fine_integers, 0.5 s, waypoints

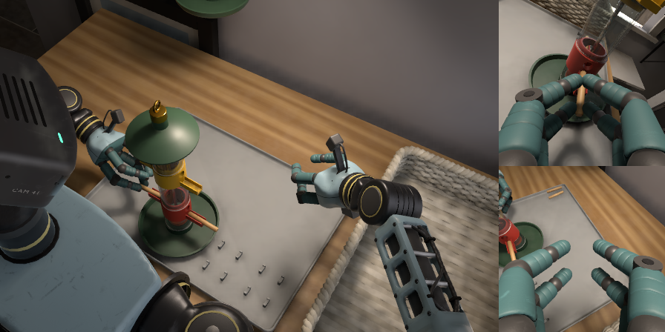R 463 -168 218, 36 70 -61, 89 -46 -1, 23, tips 18 -20 131, 19 20 131, -19 19 131, -19 -20 131. L 342 146 95, -8 -93 -35, -90 -8 42, 0, tips 19 7 130, 19 -7 130, -19 -13 132, -19 8 131. Base. Camera -49 -355 970, 50 31 -81, 54 -84 1
46252,-16825,21777,-21130,-12779,-10246,2294,1841,-1963,13109,1857,1951,13111,-1857,1892,13118,-1857,-1963,13110,34231,14582,9528,16508,-11132,6706,0,1856,725,13027,1857,-674,13030,-1857,-1318,13198,-1857,822,13138,0,0,0

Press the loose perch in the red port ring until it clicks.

46252,-16841,21776,-21122,-12773,-10256,2310,1841,-1968,13106,1857,2003,13110,-1857,1928,13128,-1857,-1973,13105,34217,14529,9591,16509,-11123,6708,2597,1856,2145,13048,1857,-2074,13130,-1857,-2184,13072,-1857,2094,13126,5,-3,-1
